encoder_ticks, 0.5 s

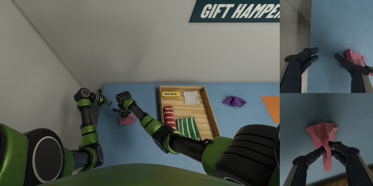R joints -42 16 70 24 -106 52, 404 109 100, 15 -1 -99, 98 -12 15, 0, tips 0 -8 143, 12 9 145, -12 10 145. L joints 19 -2 99 42 -99 75, 474 273 153, 18 0 -98, 2 -100 1, 39, tips 0 29 146, 12 -27 147, -12 -27 147. Torso joints 801. Base. Head 0 60. Camera 100 2 989, 49 0 -87, 0 -100 0
1569,2234,2841,2325,844,2636,0,0,-8,143,12,9,145,-12,10,145,2267,2030,3174,2524,916,2896,39,0,29,146,12,-27,147,-12,-27,147,801,0,0,2048,2047,2734

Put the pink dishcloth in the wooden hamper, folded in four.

1566,2196,2977,2348,822,2758,0,0,-2,140,12,4,143,-12,4,143,2267,2030,3174,2524,916,2896,39,0,28,146,12,-27,147,-12,-27,147,801,0,0,2048,2047,2733
